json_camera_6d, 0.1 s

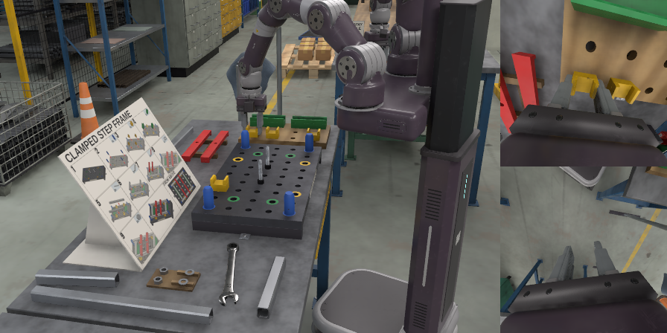R 470 -377 1959, 3 91 41, -99 8 -11, 40. L 8 -125 1814, 3 92 39, 98 5 -21, 41. Base. Camera 643, -3 -91 -40
{"right": {"position": [0.470, -0.377, 1.959], "rotation": [0.135, 0.398, -0.908, -0.990, 0.083, -0.110], "gripper": 0.040}, "left": {"position": [0.008, -0.125, 1.814], "rotation": [0.215, -0.392, 0.895, 0.976, 0.055, -0.211], "gripper": 0.041}, "base": [0.000, 0.000, 0.000]}

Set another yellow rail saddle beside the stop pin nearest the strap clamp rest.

{"right": {"position": [0.470, -0.377, 1.959], "rotation": [0.135, 0.398, -0.908, -0.990, 0.083, -0.110], "gripper": 0.040}, "left": {"position": [0.008, -0.138, 1.809], "rotation": [0.214, -0.398, 0.892, 0.976, 0.059, -0.208], "gripper": 0.032}, "base": [0.000, 0.000, 0.000]}
